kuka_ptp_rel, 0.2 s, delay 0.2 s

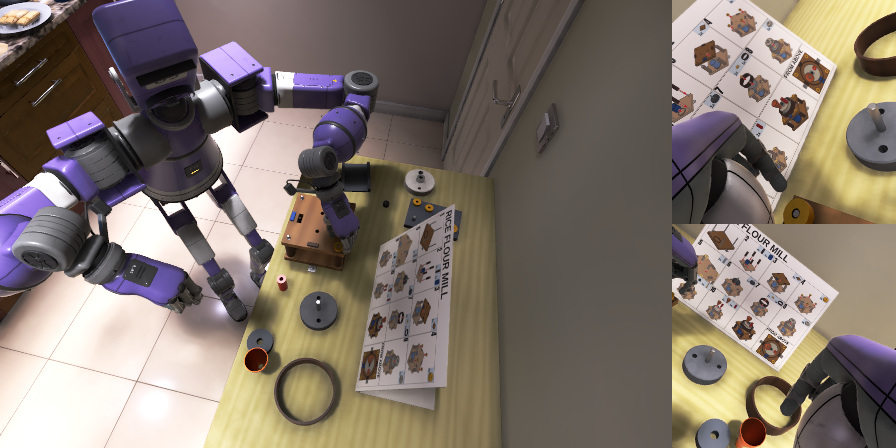R joints 137 69 -79 114 102 -77 12, 458 -215 1163, 0 0 -100, 80 61 0, 28, tips 15 17 124, 15 76 125, 6 44 74, -10 40 66. L joints 110 56 -83 126 55 -78 66, 492 151 987, -1 1 -100, -99 11 1, 26, tips 15 -19 124, 15 -77 125, 6 -44 74, -10 -40 66. Torso joints 421. Base. Camera 831 -182 1786, -40 38 -83, 67 74 1

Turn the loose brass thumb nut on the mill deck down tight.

L: PTP_REL {A1 -0.13, A2 -0.02, A3 -0.05, A4 -0.03, A5 -0.16, A6 0.08, A7 0.03}
L: GRIP(25.1)
